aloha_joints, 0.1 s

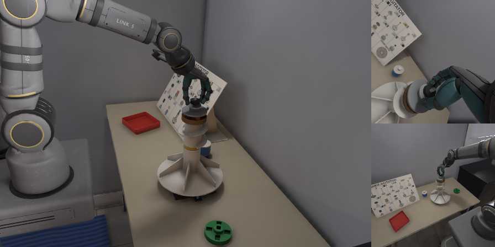R joints 1 -1 8 113 4 32 -7, 486 74 309, -1 -1 -100, 98 19 -1, 34, tips 13 16 105, 18 63 106, 4 63 105. Torso joints 498. Base. Camera 193 -678 657, 30 83 -47, 95 -31 5
[0.012, -0.022, 0.139, 1.972, 0.072, 0.562, -0.114, 0.42, 0.013, 0.016, 0.105, 0.018, 0.063, 0.106, 0.004, 0.063, 0.105, 0.498, 0.000, 0.000, 0.000]

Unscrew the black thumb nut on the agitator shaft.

[-0.033, 0.002, 0.241, 1.948, -0.512, 0.687, 0.858, 0.42, 0.013, 0.016, 0.105, 0.018, 0.063, 0.106, 0.004, 0.063, 0.105, 0.498, 0.000, 0.000, 0.000]
